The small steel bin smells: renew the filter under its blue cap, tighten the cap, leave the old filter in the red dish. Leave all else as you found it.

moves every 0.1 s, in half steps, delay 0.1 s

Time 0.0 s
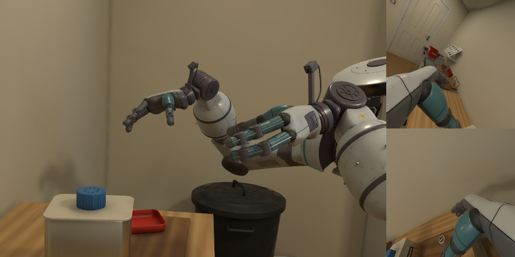C511 R471566609478548415407517534119t521486652i530630654m506630655e554617716 L523547469406535507507499600119t521513652i530370654m506370654e619597413

hold
R500494500e506488507 L500496500e487512507
R502482500e513462518 L500484502e467532525
R502468501e519438526 L502468501e452538539
R500456502e521424526 L502454501e447528546
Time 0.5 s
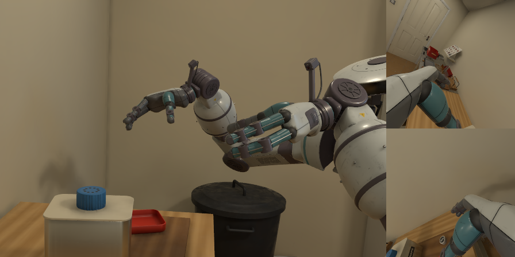C511 R471564609478548415407517534119t521486652i530630654m506630655e555613717 L523545469406535507507499600119t521513652i530370654m506370654e616600416

R500446502e518416524 L502446500e446516550
R500440500e516412523 L500442500e453498544
R500444500e513420518 L498446500e472480529
R500450500e512430514 L498448500499498502500e488468517
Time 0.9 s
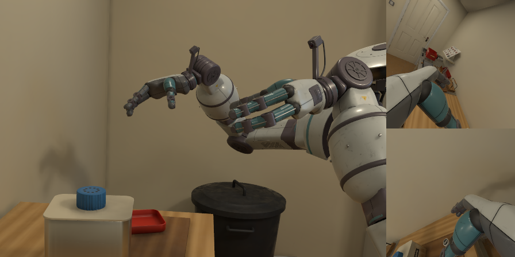C511 R471552609478548415407517534119t521486652i530630654m506630655e558596722 L524533469407535507507499600119t521513652i530370654m506370654e605603425

R502454500e511440510 L500454500e497466511
R502454500499500502500e511440510 L500456500e497466511
R500456500e511442510 L500458500500500500500e497468511
R498460500500500500500e508442508 L500458500e495468512
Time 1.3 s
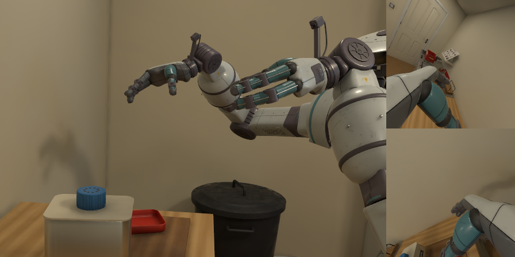C511 R471542609478548415407516533119t521486652i530630654m506630655e561581724 L523523469406534506507500600119t521513652i530370654m506370654e603596428

R498462500e508444506 L500460500e495470514
R500462500e508442508 L498462500e494472516
R500466500e510446508 L498466500e496476516
R498478500e509460504 L498478499e505484513
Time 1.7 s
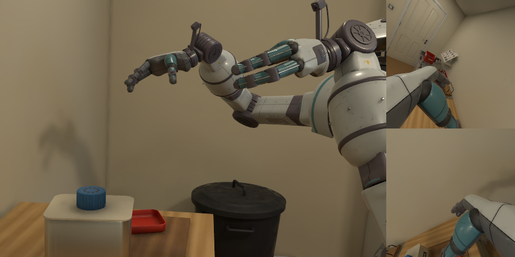C511 R471534609478548415407516533119t521486652i530630654m506630655e562569726 L523515469406534507507500600119t521513652i530370654m506370654e602590431

L498494499501500498500e508494508
R498500499500500498500 Le505500503
R500504498 L498504500500500500500
hold
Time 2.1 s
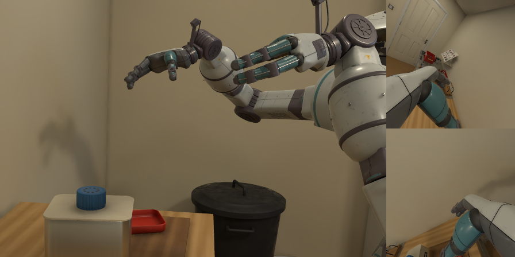C511 R471533609478548415407517533119t521486652i530630654m506630655e564564727 L523514469407535507507499600119t521513652i530370654m506370654e603588433

hold
L502496500
Ri499500500m500492500
Ri496500500m500468494
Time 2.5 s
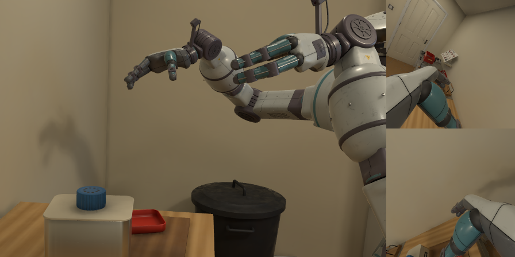C511 R471533609478548415407517533119t521486652i530630654m506630655e564564727 L523514469406535507507499600119t521513652i530370654m506370654e603588433

Ri493500499m501439471
Ri493500499m502438446
Rm502464453
hold
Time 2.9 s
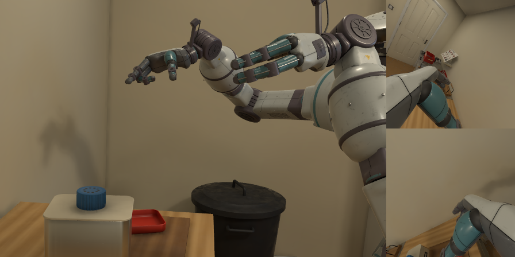C511 R471533609478548415407517533087t521486652i522629653m507559612e564564727 L523514469406535507507499600119t521513652i530370654m506370654e603588433

Rm501497491
Rm501499494
hold
hold
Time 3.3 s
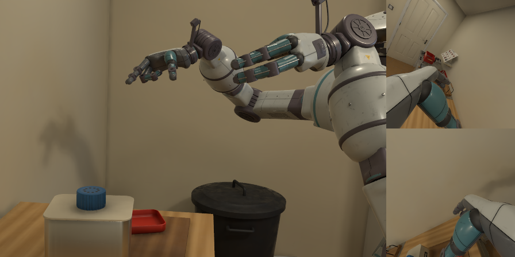C511 R471533609478548415407517533085t521486652i521629653m509554594e564564727 L523514469406535507507499600119t521513652i530370654m506370654e603588433

hold
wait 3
R498504492t500503501i500491502 L492506502493506498500t500498501i500502501m500503500
R495508481500498502500t500506501i500487502 L483514504485514498500t500494501i500506501m500506500
R492514467502496501500t500509501i500486501 L474522504479520497500t500491501i500506501m500509500
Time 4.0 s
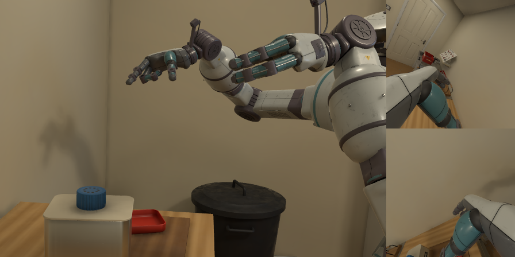C511 R471533608478548415407517533081t522488652i521624654m509555593e564563727 L522514469407536508510502600119t522512652i530372654m506372654e604588433

R490518459502494501500t500510500i500489500 L472524505474524496500i500505500m500505500
R491518463500496502500t500510500i500495500e495460503 L476520504478522495500t500495500i500504500m500505500
R493516471499498502500t500510500i500495500e475522483 L481516505483518498500i500504500m500504500
R493516473500496502500t500506500i500495500e465552474 L481514507485516499500t500490501i500505501m500504500
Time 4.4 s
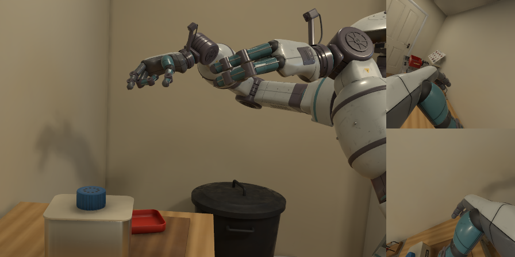C511 R469537600480548415406515530061t522501653i522611655m509555593e564552728 L517519470410540516525517595103t522503653i530380655m506380654e612592429

R491514471500496502500t500506500e464550470 L479514505483516498500t499500500i500500499m500501500
R490518461500496502500t500501500i500499500 L476518504481520497500t500502500i500500499
R490522449500494502500t500509500i501491500m500500498 L472522505474526496500
R488526443503492503500t500502500i499500500m500500499 L468526506472528497500
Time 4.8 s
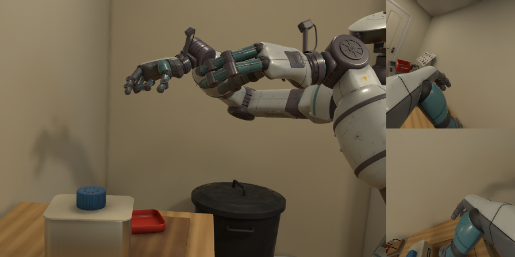C511 R467540594482548414405514528053t522507653i522606654m509555593e556562722 L512522472413545522537529588099t521501653i530382654m506382654e618593427

R486526444501494504500t500502500i500502500 L467526506472528497500
R487528446500494502500m500500501 L465526509472528495500
R487526446500494502500 L467526510470528495500e533486482
R487524446501494504500 L467524510470530497500
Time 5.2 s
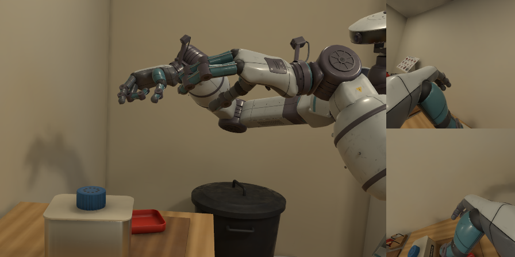C511 R464546582486549414403512523049t522510653i522606655m509555593e546574712 L506528474420553528554544571100t521502653i530382654m506382654e626593424

R487526446501494504500 L467526508472530497500
R487528446501494504500 L467526506472528497500
R487528446500494502500 L465524509472528495500
R487526446500494502500 L466524511472528495500
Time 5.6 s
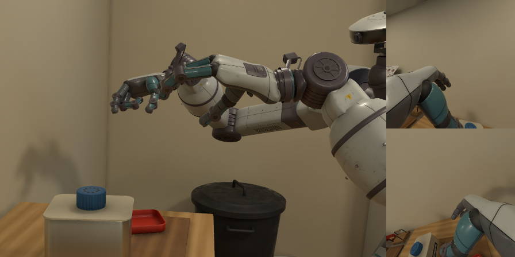C511 R462552571489550414402510518049t522510653i522606655m509555593e539581702 L499534476428562531568555548100t521502653i530382654m506382654e630589421

R489526445500492502500 L466524511472528495500
R487526446501494504500 L465526509472528497500
R487526446501494504500 L465524509472530497500
R487526446501494504500 L466526511472530495500
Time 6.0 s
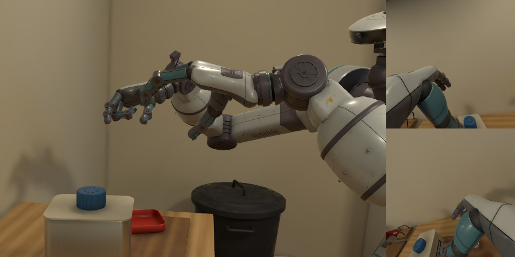C511 R459557559492550414401508514049t522510653i522606655m509555593e534587693 L492540479437571531577559522100t521502653i530382654m506382654e629584419

R487526446500494502500 L466526511472528495500
R487526446500494502500 L466524511470528495500
R487526448501494504500 L466524511470528495500
R489528445501494504500 L466524512472528495500
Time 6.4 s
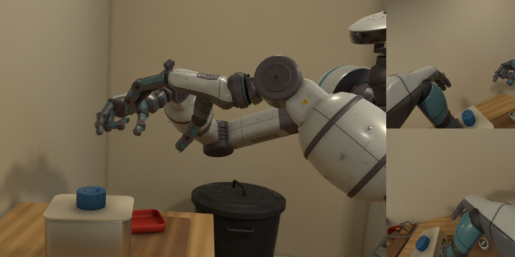C511 R456562548496551414401506509049t522510653i522606655m509555593e529592683 L486545481446579527581558493100t521502653i530382654m506382654e624578419

R487526446501494504500 L466526512472528495500
R487526446500494502500 L466526511472528495500
R487524446500494502500 L464526513472528495500
R487526446501494504500 L466526512472526495500
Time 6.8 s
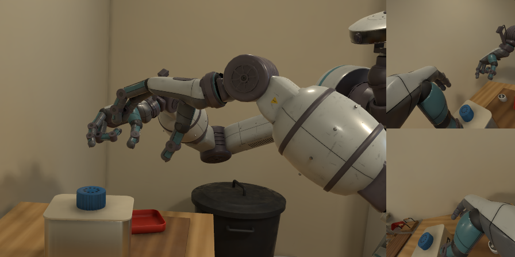C511 R454568536499552414400504504049t522510653i522606655m509555593e526596674 L479551483454586521579551465100t521502653i530382654m506382654e616573421

R487526446501494504500 L466524514470526497500
R487528448500494502500 L466526512470528497500
R487526448500494502500 L466526512472528495500
R488524450501494504500 L466526512472528495500
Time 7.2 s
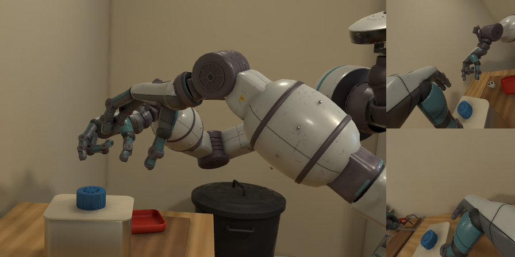C511 R451574525502552415400502499049t522510653i522606655m509555593e523599665 L472557486459591511570539441100t521502653i530382654m506382654e606570425

R489522453501494504500 L466526514470526495500e450468525
R490518461500496502500 L468526514472526495500e453470526
R494514468500496502500 L472522513474524496500
R495510479 L478518510481518497500
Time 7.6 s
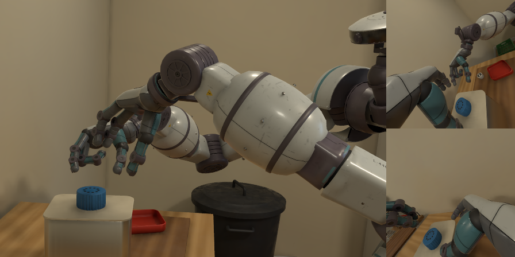C511 R449578516504553415400501495049t522510653i522606655m509555593e521600657 L465563488464593500558523422100t521502653i530382654m506382654e595564431

R496508484 L485512506485512498500
hold
hold
hold
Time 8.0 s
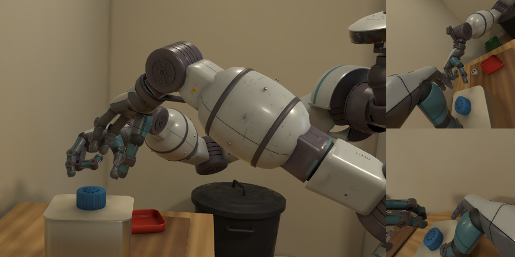C511 R448580513505553416400500494049t522510653i522606655m509555593e521601654 L463565489465593494552515416100t521502653i530382654m506382654e589562434

L500500500
R500500500 L498502500500500498500t500499500i500504501m500502500
R503506495 L490508502500502492500t500496500i500507501m500505500
R505510488 L481516505502506485500i500506500m500505500
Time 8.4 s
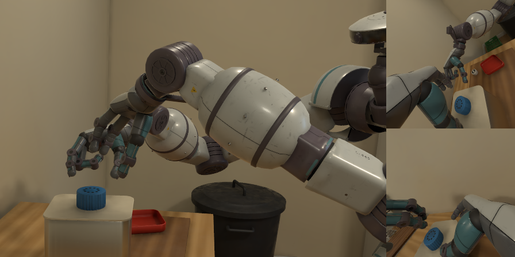C511 R448579513505553416400500494049t522510653i522606655m509555593e521601654 L463565489466594494552514416097t522501653i530384655m506383654e589562435

R506516482 L471526507503508477500t500496500i500504500m500505500
R505518480 L465532507503510470500t500496500i500504500m500505500
R506520482 L461534510503512468500t500496500i500505500m500505500
R507516486 L463534509503512468500t500496500m500505500
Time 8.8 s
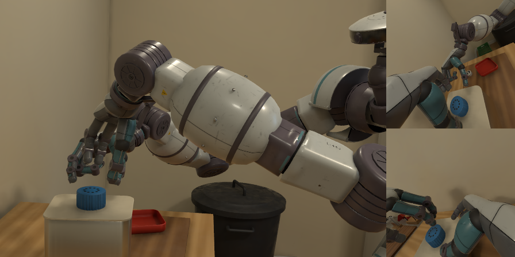C511 R450583510505553416400500494049t522510653i522606655m509555593e521602652 L458571490482598498548507413085t522496654i530391655m506390654e580559442

R504514493 L471530509502510473500t500496500i500504500m500505500
R503512495 L479530507501508479500t500496500i500505500m500505500
R501512498 L486536503t500496500i500505500m500505500
R501510498 L492544500t500496500i500505500m500505500
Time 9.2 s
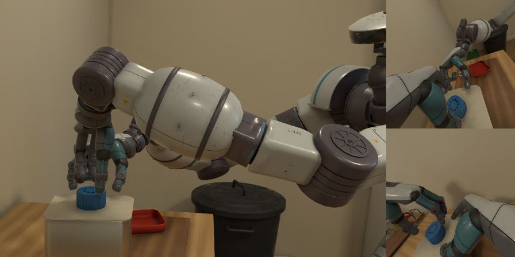C511 R450586508505553416400500494049t522510653i522606655m509555593e522604650 L453578492500600501542501409074t522491653i530397655m506396654e567554456

R501510498 L498544499t500496500i500505500m500505500
R501510498 L500534498t500496500i500505500m500505500
R500506500 L500518500t500496500i500505500m500505500
Lt500496500i500505500m500505500
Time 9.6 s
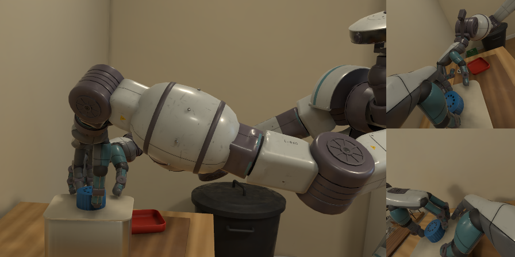C511 R451588507505553416400500494049t522510653i522606655m509555593e522605650 L452586492500600500543500410063t522486653i530403655m506402654e567557458

Lt500496500i500505500m500505500
L500500500t500496500i500505500m500505500
Lt500495500i500501500m500505500
R500506500 Lt499500500m500505500
